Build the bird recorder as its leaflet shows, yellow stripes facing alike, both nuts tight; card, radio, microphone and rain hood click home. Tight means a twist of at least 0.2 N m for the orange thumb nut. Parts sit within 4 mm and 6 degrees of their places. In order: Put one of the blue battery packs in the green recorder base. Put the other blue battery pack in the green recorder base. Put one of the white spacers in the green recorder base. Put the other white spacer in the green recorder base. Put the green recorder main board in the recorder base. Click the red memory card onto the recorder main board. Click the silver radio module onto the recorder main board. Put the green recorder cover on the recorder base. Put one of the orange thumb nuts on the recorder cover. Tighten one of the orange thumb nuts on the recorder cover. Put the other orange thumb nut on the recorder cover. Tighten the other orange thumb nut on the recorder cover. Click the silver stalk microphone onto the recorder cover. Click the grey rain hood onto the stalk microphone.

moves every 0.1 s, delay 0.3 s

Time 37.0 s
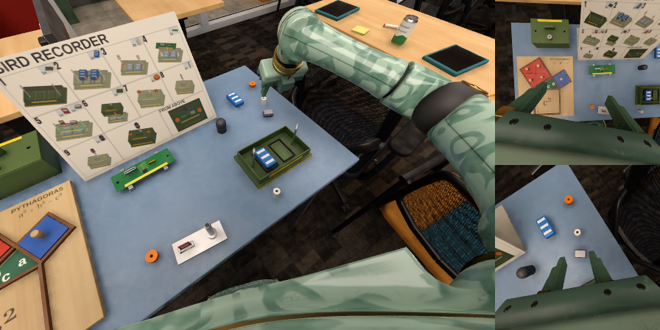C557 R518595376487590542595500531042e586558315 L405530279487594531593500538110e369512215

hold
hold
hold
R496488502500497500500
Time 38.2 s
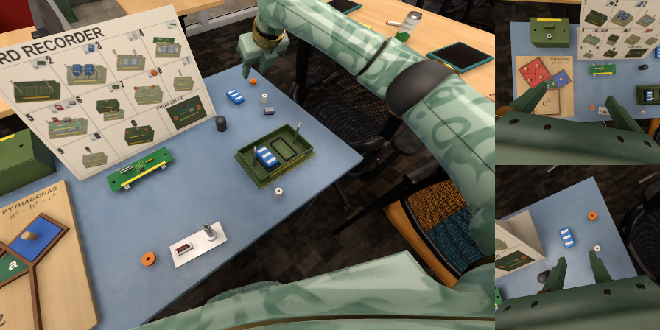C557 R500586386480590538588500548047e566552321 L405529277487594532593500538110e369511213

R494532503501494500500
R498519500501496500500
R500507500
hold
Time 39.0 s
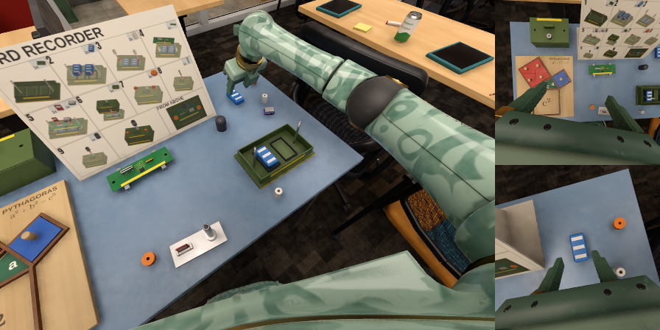C557 R492602390474590535581500559053e557559319 L405529277487594532593500538110e369511213

R493517515
R493519513
R496516508501500500500
R498515504
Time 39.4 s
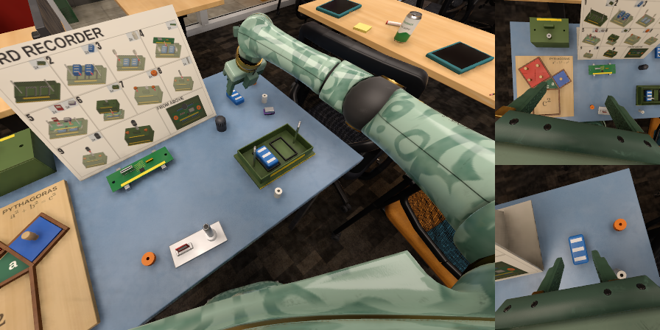C557 R490606393474590535581500559053e552558319 L405529277487594532593500538110e369511213

R499513501
R500508500
hold
hold
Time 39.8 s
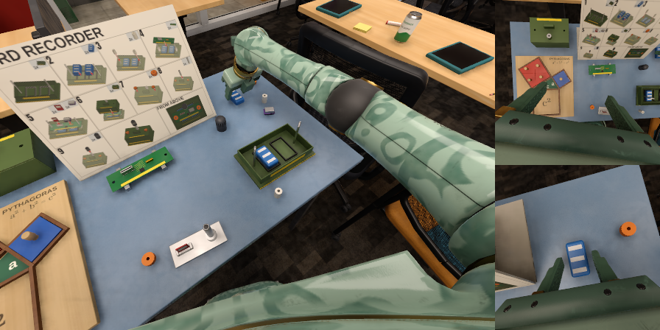C557 R489613395474590536581500559053e546559318 L405529277487594532593500538110e369511213

hold
hold
R500500499500500500471
hold
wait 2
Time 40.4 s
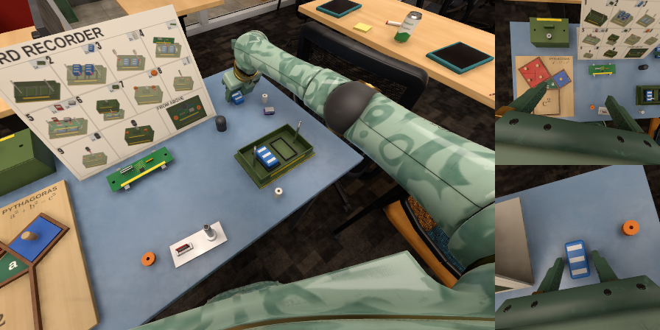C557 R489614395474590536581499559049e546560317 L405529277487594532593500538110e369511213

R500497500
R501487500
R501474498
R502465495500500501500
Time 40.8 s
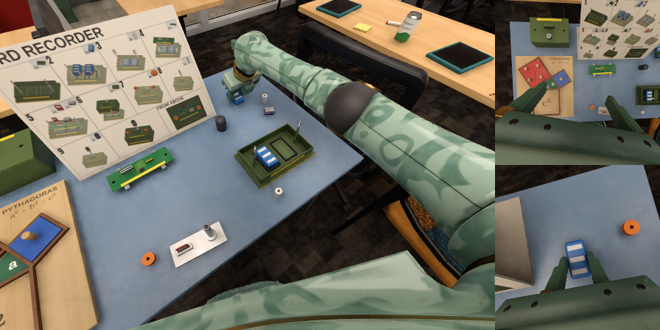C557 R489613395475590536581499559036e546560317 L405529277487594532593500538110e369511213

R505461489
R511463479
R517470468e543498502
R521479459
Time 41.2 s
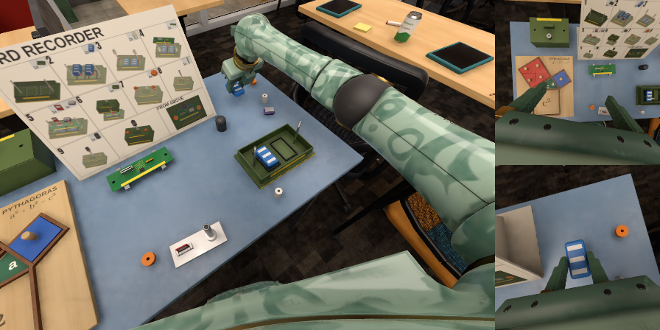C557 R490600393474589536581500559036e553557319 L405529277487594532593500538110e369511213

R522486455
R522492454
R523496453
R524499452
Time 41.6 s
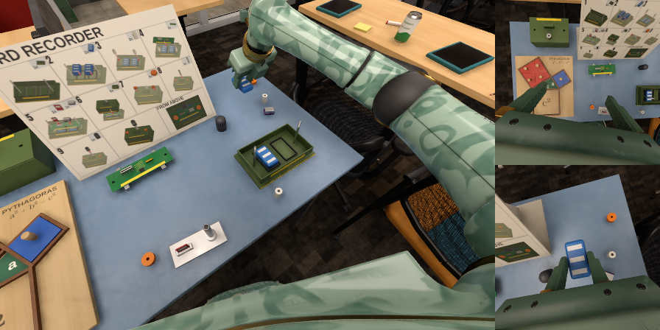C557 R500589374474589537581500559036e573557319 L405529277487594532593500538110e369511213

R524500453499501499500
R524501453
R524501454
R524500457
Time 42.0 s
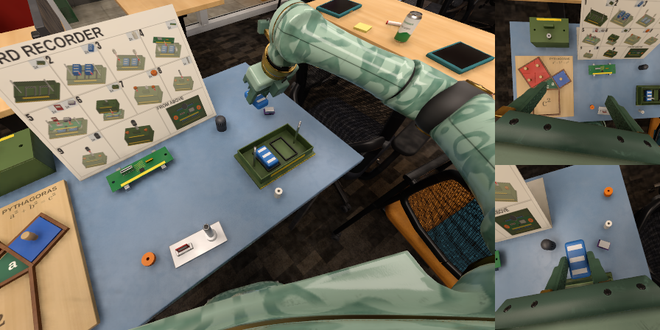C557 R509589356474589537581499558036e590558314 L405529277487594532593500538110e369511213

R523502463
R519508476
R514514489
R508522497
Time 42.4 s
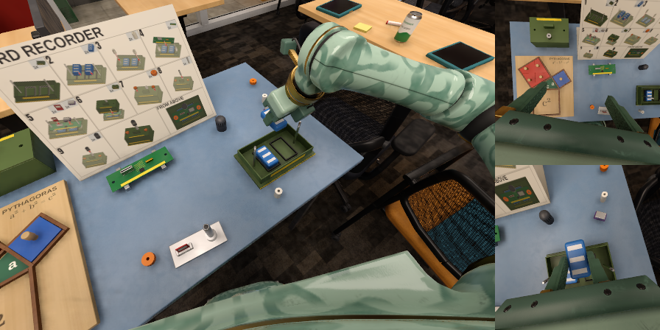C557 R519589338474589537581499558036e603556307 L405529277487594532593500538110e369511213

R503524500
R501516500
hold
hold
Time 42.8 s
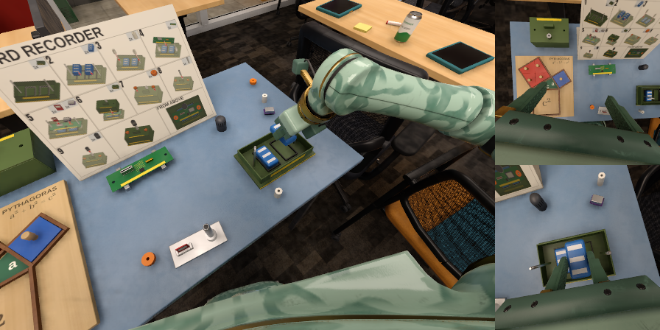C557 R523598336475590536581500558036e607559303 L405529277487594532593500538110e369511213

R500499500
R501501501
R505508502
R509515504500501501500
R507518504
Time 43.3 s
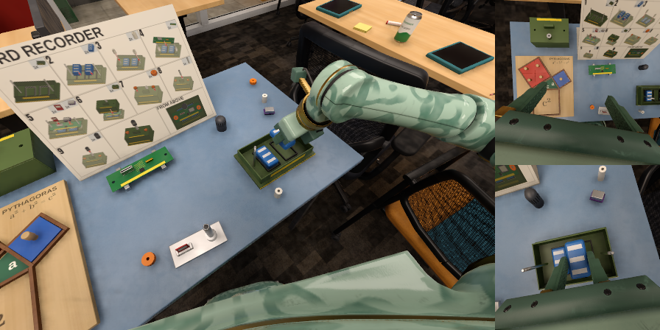C557 R523599336475590536581500558036e608560302 L405529277487594532593500538110e369511213

R504518503
R502514500
R501509499
hold
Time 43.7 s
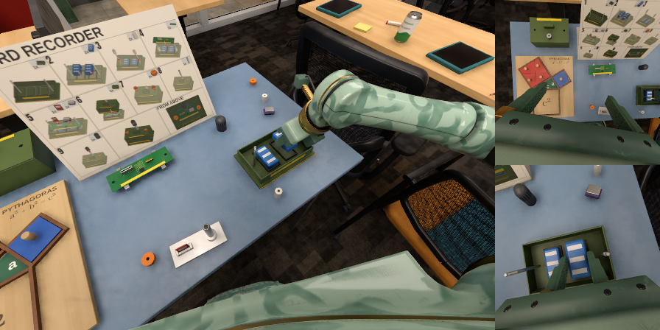C557 R526606338474590536582500558036e610563299 L405529277487594532593500538110e369511213

hold
hold
hold
hold
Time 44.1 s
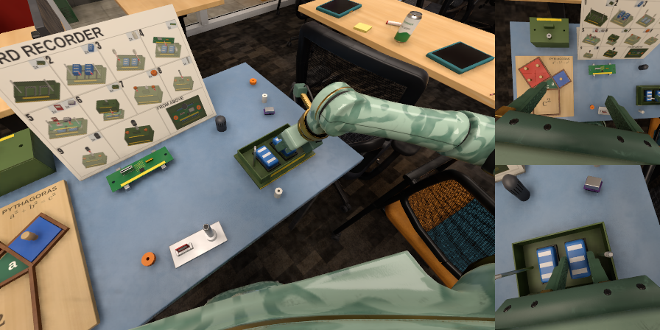C557 R526610338474590536582500558036e610564298 L405529277487594532593500538110e369511213

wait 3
R500500500
R500501500
R500503500
R500504499
R500504499
R500503499
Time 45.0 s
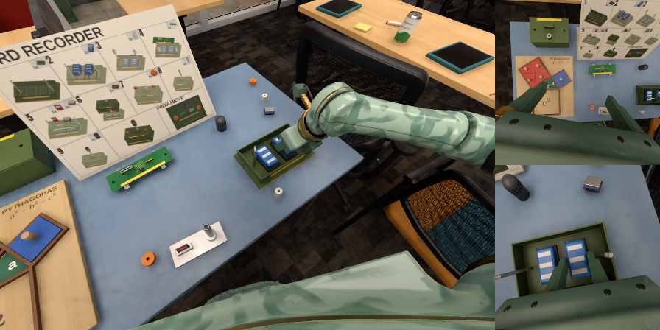C557 R526610338474590536582500558036e610564298 L405529277487594532593500538110e369511213

hold
hold
R500500500500500500510
R500499500500500500506
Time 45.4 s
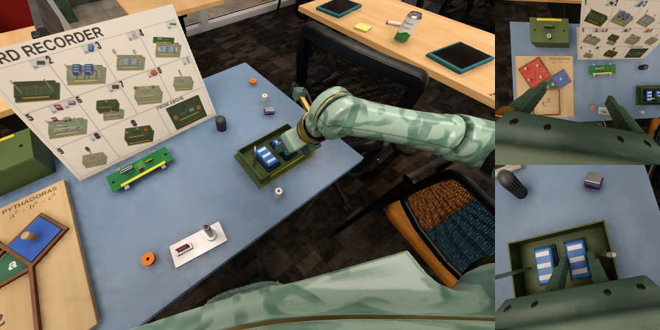C557 R526612338474590536582500558036e610565298 L405529277487594532593500538110e369511213

hold
hold
R500498500
R500491499
R498482498
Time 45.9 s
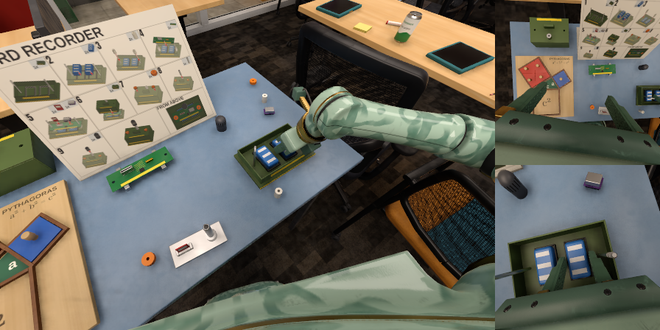C557 R526612338474590536582500558042e610565298 L405529277487594532593500538110e369511213

R494471495
R491462493
R495454494499502499500
R501450496499504499500
